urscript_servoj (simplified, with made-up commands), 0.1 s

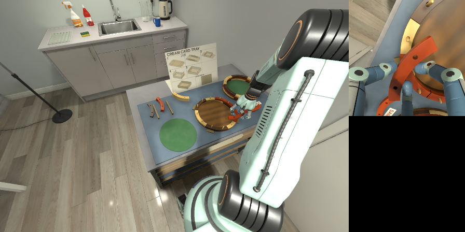R joints 47 30 107 6 39 -54, 325 -352 93, 0 0 -100, 100 3 0, 31, tips 0 -26 146, 19 12 146, -20 12 146. Torso joints 311. Base. Head -22 53. Camera 38 182 696, 56 -23 -80, -37 -93 0
servoj([0.8180, 0.5309, 1.8714, 0.1082, 0.6820, -0.9345])
rq_move(199)
set_thumb([0.000, -0.026, 0.146])
set_index([0.019, 0.012, 0.146])
set_middle([-0.020, 0.012, 0.146])
set_torso([0.311])
set_base([0.000, 0.000, 0.0000])
set_head([-0.3839, 0.9249])

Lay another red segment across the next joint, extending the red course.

servoj([0.7476, 0.4509, 2.0270, 0.1126, 0.6022, -0.8584])
rq_move(204)
set_thumb([0.000, -0.024, 0.146])
set_index([0.019, 0.011, 0.145])
set_middle([-0.019, 0.011, 0.145])
